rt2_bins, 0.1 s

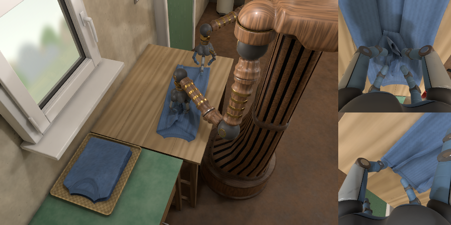R 391 -337 849, 0 0 -100, 99 13 0, 60, tips 0 -40 179, 145 0 158, 0 40 179, -146 0 157. L 432 123 843, 0 0 -100, -64 -77 0, 60, tips 0 40 179, 40 0 179, 0 -39 179, -39 0 179. Base. Camera 98 1173 2135, 24 -59 -77, -95 -31 -6

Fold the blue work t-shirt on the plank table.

0 127 128 128 128 128 125 177 128 128 128 128 128 128 128 128 128 128 128 128 126 126 136 128 128 128 177 128 128 128 128 128 128 128 128 128 128 128 128 128 128 128
